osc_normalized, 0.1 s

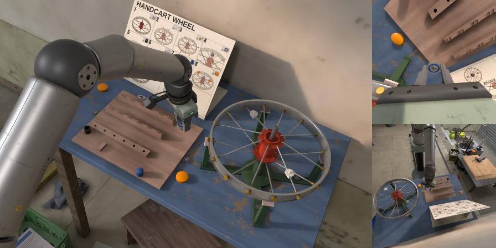R 705 -36 94, 15 -8 -98, 50 87 0, 32. Camera 37 -334 916, 61 26 -75, 48 -87 9

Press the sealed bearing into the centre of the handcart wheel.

[-0.014, -0.088, 0.129, 0.000, 0.000, 0.000, 0.59]
